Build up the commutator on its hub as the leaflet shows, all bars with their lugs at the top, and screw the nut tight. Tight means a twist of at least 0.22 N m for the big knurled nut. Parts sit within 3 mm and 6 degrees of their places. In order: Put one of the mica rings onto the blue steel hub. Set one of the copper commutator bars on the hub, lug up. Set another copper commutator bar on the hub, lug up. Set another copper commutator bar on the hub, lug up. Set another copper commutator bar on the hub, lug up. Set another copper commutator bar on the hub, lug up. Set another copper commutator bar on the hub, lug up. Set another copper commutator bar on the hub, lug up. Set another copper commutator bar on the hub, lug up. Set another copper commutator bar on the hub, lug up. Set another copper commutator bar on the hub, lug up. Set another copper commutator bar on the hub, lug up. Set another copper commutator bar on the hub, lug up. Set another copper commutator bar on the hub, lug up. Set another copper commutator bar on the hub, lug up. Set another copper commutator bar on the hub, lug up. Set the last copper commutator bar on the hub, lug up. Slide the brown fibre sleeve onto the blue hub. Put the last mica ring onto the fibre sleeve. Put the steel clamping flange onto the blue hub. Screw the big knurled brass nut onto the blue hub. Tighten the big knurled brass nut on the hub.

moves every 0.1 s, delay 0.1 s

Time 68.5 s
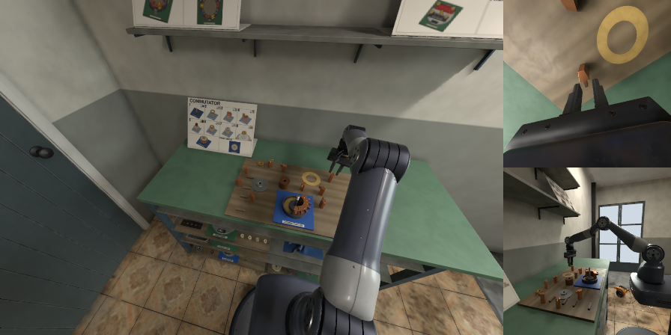C546 R601661394499600500416500554022e572569322

hold
hold
R500499499501500500478
hold
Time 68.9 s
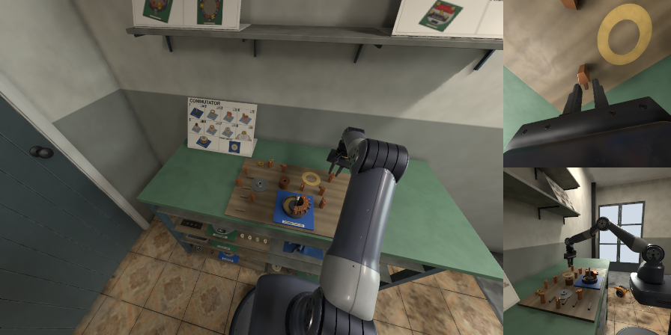C546 R602662394499600500416499554022e572569322

hold
hold
hold
hold
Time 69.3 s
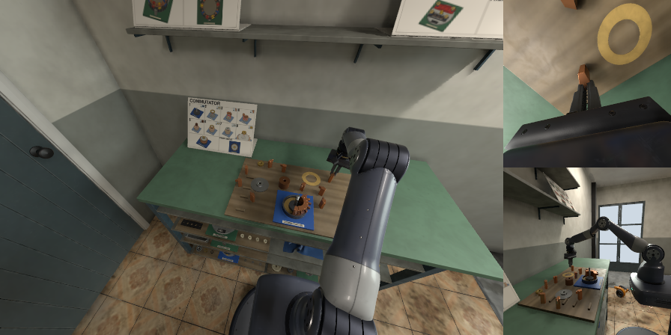C546 R602662394499600500416499554005e572569322

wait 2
R499492499
R497484497
R489475492
R479470485
R470472479
